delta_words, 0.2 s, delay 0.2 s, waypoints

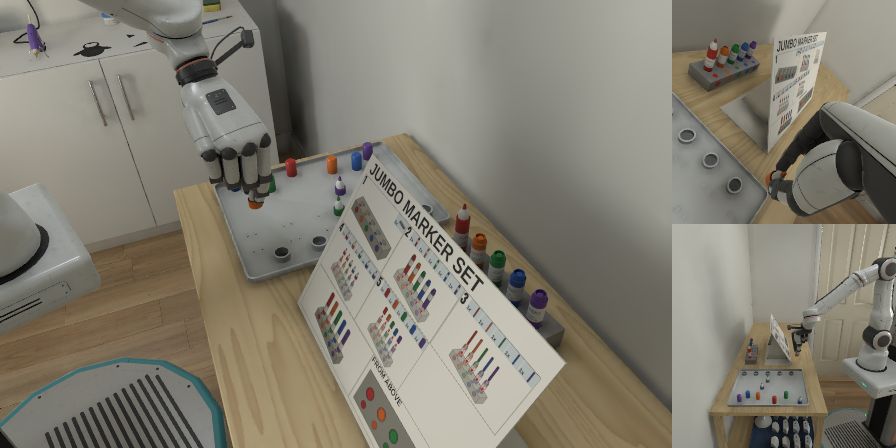R -173 541 754, 0 100 0, 58 0 -82, 2, tips 22 51 176, 22 84 178, 9 64 89, -14 61 80, -31 59 73. Base. Camera 715, -4 64 77, 100 6 0

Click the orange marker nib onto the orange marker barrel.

R right 40 up 90 near 10 ccw 5 close 2t502515495i502487496m500499501r500500500l501500501 B500500500
